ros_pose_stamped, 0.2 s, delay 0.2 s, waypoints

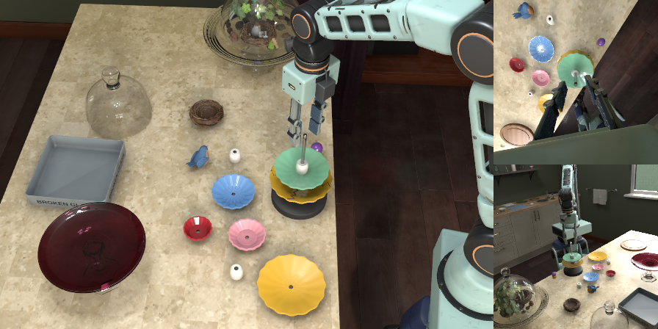R 395 -241 226, 0 0 -100, -59 -81 1, 44. Base. Camera 304 623 1143, 16 -62 -77, -97 -24 0
pose: {position: {x: 0.3947, y: -0.2412, z: 0.2256}, orientation: {x: 0.950, y: -0.311, z: -0.001, w: 0.002}}
gripper: {position: 0.0439}
base: {forward: 0.0000, left: 0.0000, turn_left: 0.000}

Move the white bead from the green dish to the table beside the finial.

pose: {position: {x: 0.3946, y: -0.2422, z: 0.1569}, orientation: {x: 0.951, y: -0.310, z: 0.000, w: -0.002}}
base: {forward: -0.0003, left: -0.0002, turn_left: 0.000}
